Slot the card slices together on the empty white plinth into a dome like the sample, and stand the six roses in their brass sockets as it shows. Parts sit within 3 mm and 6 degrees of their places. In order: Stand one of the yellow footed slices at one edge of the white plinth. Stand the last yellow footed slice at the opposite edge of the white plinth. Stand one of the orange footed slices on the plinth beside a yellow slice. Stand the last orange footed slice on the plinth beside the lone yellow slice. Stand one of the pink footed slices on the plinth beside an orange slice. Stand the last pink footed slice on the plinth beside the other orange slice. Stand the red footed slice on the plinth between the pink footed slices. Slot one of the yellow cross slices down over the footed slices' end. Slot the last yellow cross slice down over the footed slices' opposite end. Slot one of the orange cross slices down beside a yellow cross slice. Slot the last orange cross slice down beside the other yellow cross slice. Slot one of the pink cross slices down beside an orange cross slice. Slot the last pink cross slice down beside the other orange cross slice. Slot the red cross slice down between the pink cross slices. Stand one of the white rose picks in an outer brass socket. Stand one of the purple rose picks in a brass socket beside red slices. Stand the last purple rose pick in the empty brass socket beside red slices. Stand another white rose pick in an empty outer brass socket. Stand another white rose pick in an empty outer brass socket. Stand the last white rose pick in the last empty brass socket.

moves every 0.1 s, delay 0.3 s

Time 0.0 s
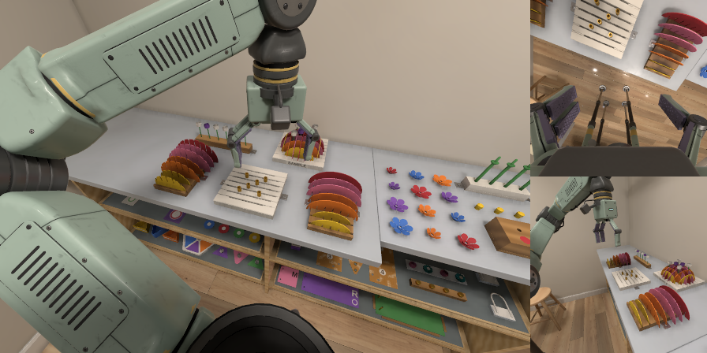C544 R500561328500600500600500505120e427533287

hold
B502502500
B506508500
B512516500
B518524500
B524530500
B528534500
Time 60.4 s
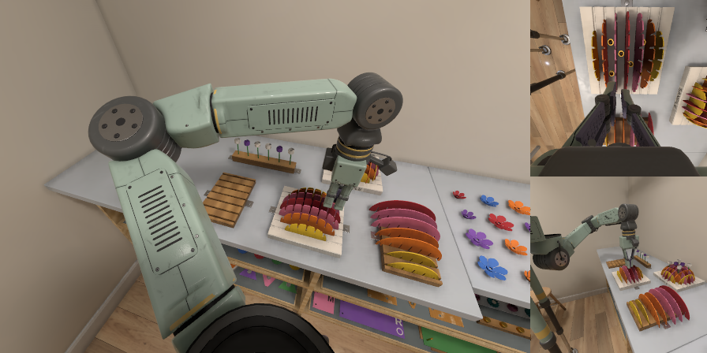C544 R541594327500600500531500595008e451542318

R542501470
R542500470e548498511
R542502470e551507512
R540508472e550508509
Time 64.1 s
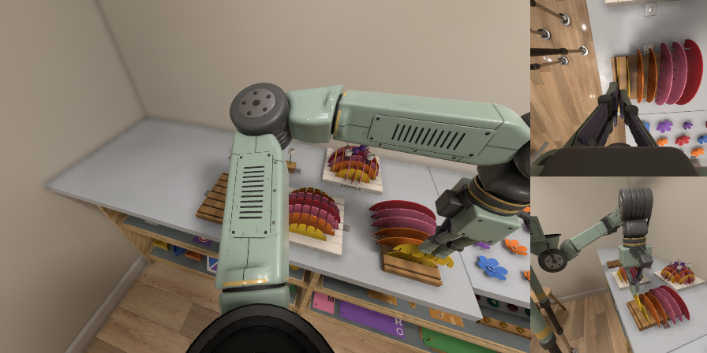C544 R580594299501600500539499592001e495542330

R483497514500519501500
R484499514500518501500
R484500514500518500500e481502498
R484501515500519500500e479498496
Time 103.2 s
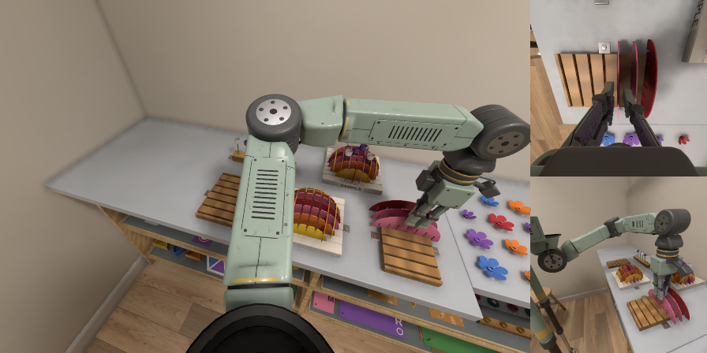C544 R591605324500600500531500595014e501548332

hold
hold
hold
hold
hold
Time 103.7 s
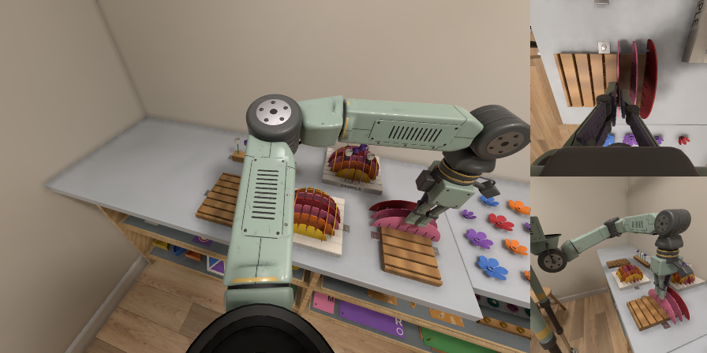C544 R591605324500600500531500595002e501548332

hold
R500498500
R500490500
R500479500
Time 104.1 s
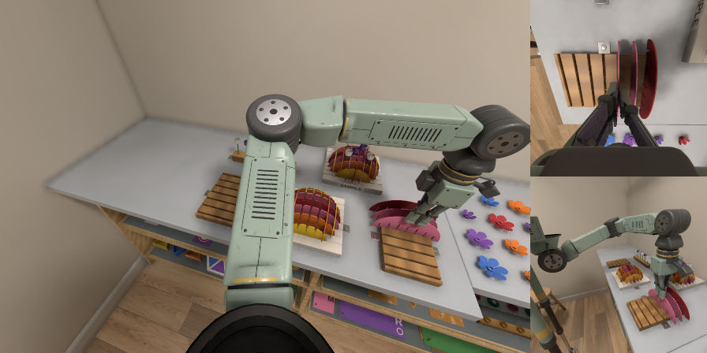C544 R591605324500600500531500595001e501548332

R498467500500502500500
R495459501500505500500
R488460502500509500500
R482467503500513501500
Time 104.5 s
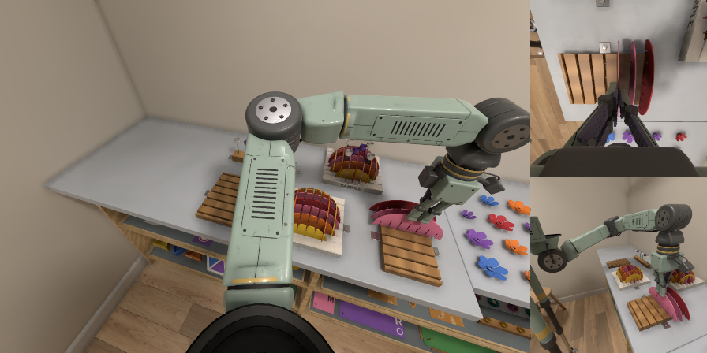C544 R591601324500600500531500595001e501546331

R478478504500516501500
R477486505500518500500
R476493505500519500500
R476497504500519501500
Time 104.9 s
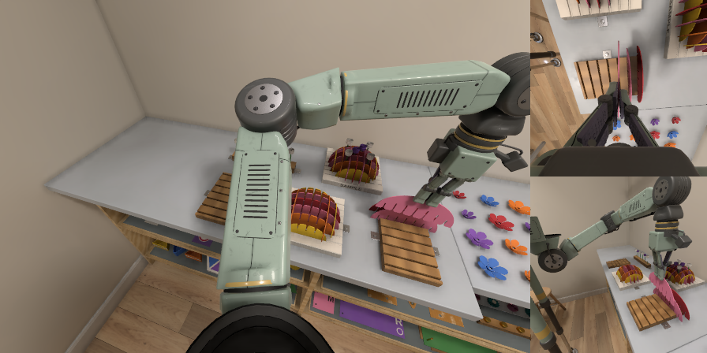C544 R586585325500600500543500590001e497540329

R477500504500518501500
R477500504500518501500
R476500504499518500500
R476500504499519500500
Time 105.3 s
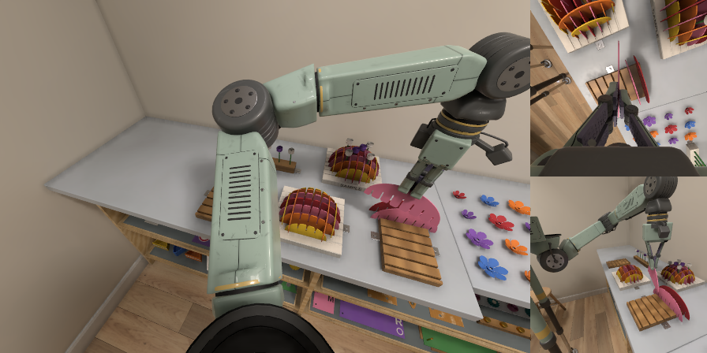C544 R576581326500600500566499576001e488541330

R477500505500519500500e478503497
R477500505500518501500e477496493
R476500504500518501500e477499494
R476500504500518500500e479506496
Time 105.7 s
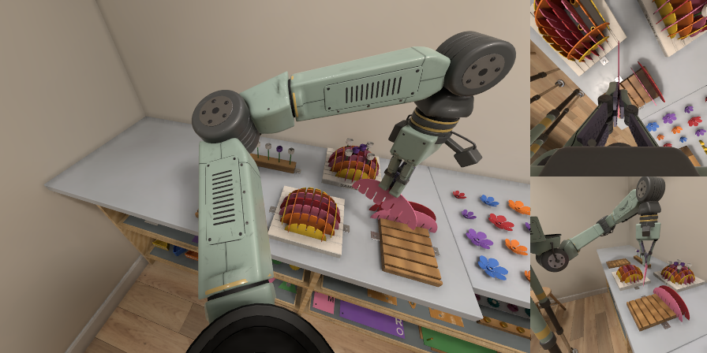C544 R566581328501600500584500555001e479546330

R476500505500519500500e478503494
R477500504500518500500e478498491
R477500504500519500500e478499491
R476500505500518501500e479500491
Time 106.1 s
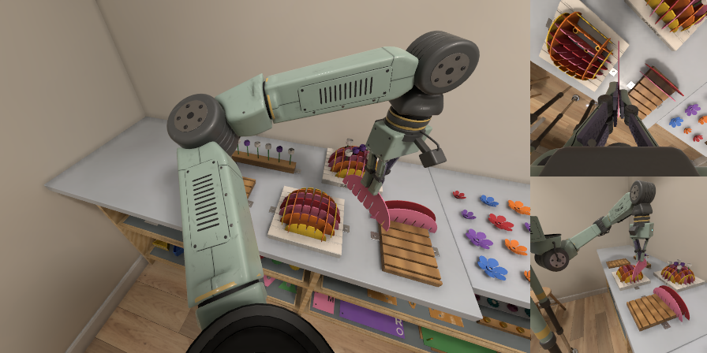C544 R556581330500600500595500530001e469546328

R476501505500518501500e478498489
R477500504500518500500e479500489
R477501504500519500500e479501489
R478504504500517501500e480498488
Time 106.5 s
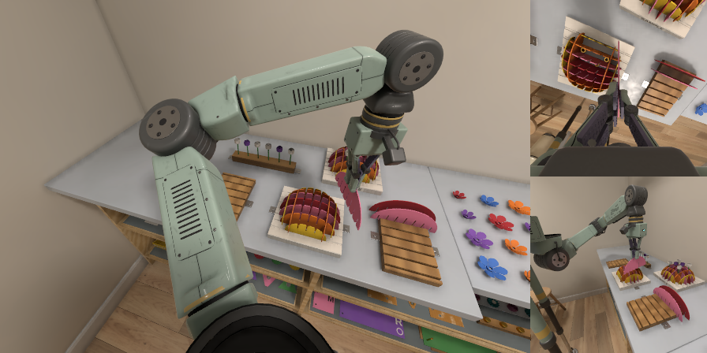C544 R546581332500600500600500503001e460546324

R484507503500513501500e485500491
R489508502500509500500
R495506501
hold
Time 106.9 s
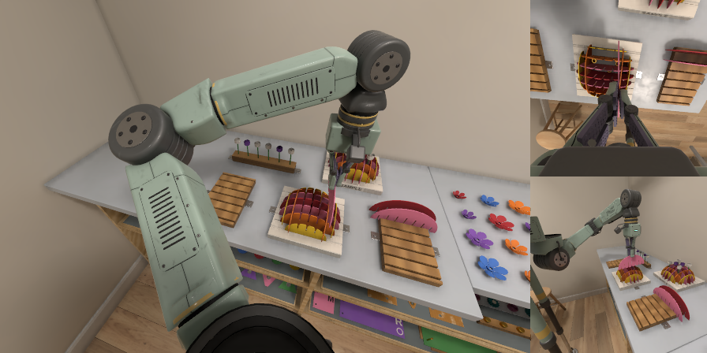C544 R536582334500600500597500477001e451546319

hold
hold
R500505500
R500510500
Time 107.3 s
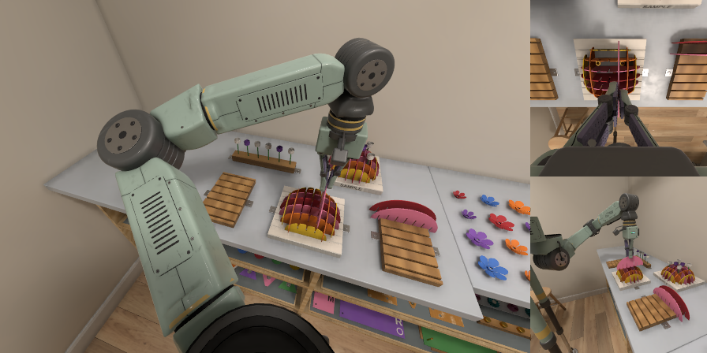C544 R533584335500600500595500469001e448548318

R500514501
R500515501
R500516500
R500516500
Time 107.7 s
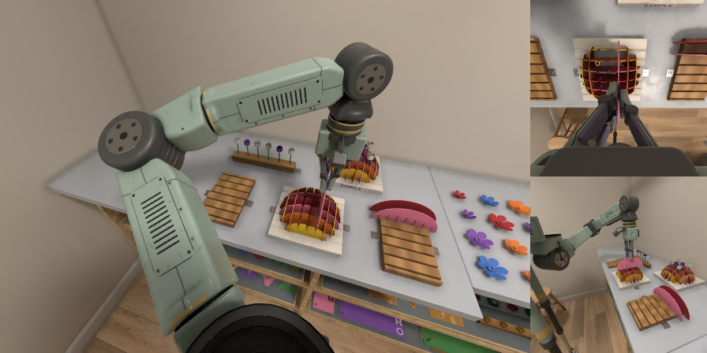C544 R533586335500600500595500469001e448549318

R500516500
R500516500
R500516500
R500514500
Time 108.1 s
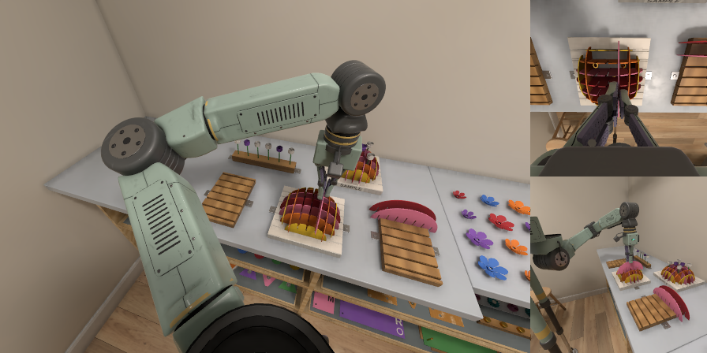C544 R533592335500600500595500469001e447552319

R500509499
hold
hold
R500500500
